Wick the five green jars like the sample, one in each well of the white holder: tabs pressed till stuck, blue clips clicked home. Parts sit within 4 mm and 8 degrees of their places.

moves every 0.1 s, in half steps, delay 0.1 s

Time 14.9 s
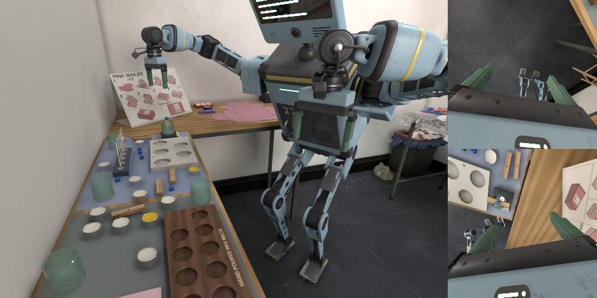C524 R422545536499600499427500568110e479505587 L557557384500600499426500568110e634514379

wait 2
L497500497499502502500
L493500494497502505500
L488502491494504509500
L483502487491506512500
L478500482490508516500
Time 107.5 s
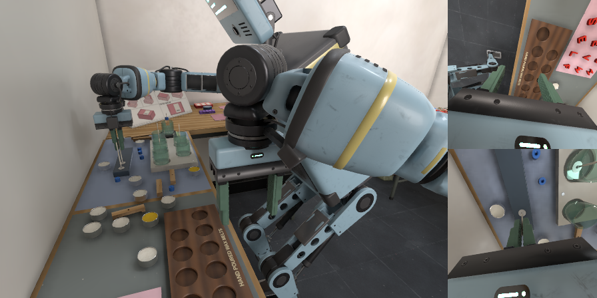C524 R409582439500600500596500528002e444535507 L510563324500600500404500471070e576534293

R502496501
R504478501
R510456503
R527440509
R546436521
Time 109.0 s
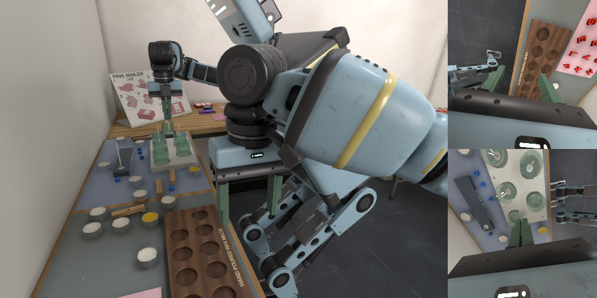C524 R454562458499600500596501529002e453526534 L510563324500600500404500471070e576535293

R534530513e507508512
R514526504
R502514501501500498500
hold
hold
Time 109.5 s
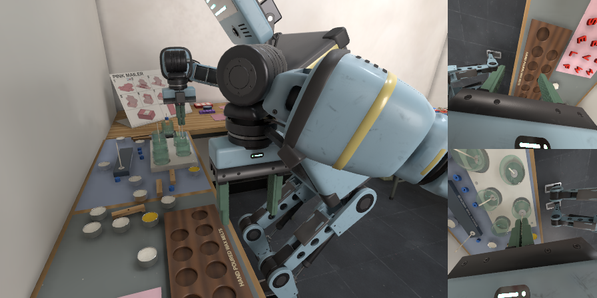C524 R460568460500600500596500529002e454528536 L510563323500600500404500471070e576535293

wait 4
R499506498
R497516497
R497528497
R498538499
R500546500
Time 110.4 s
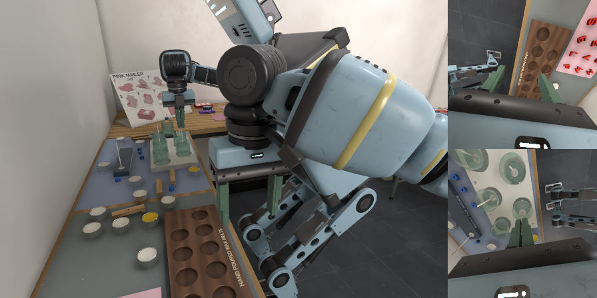C524 R459572460500600501596500529002e453531536 L510563324500600500404500471070e576535293

R502552501
R502546501
R500534500
R500522500
R500512500
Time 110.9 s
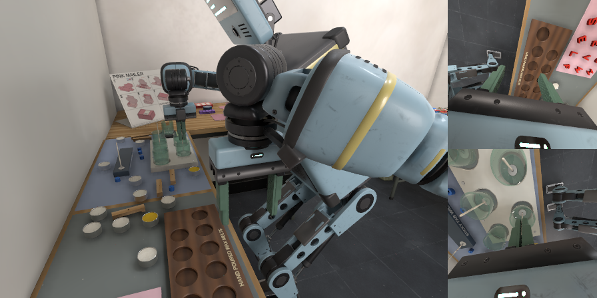C524 R459584460500600501596500529002e453536536 L510563324500600500404500471070e576535293

R500508500
R500506500
hold
R500502500
hold
hold
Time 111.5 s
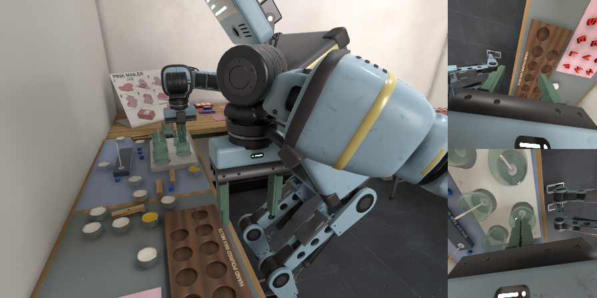C524 R459585460500600500596500529002e453537536 L510563324500600500404500471070e576535293

R500502500500500500512
hold
hold
hold
R500488500
R500466500
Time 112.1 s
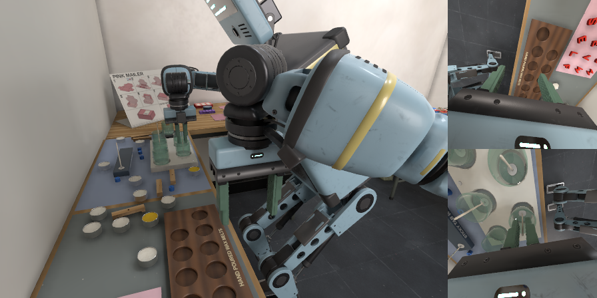C524 R459585460500600500596500529014e453536536 L510563324500600500404500471070e576535293

R500442500e501464496
R500422500e501452496
R486418490
R461426475
R437448463
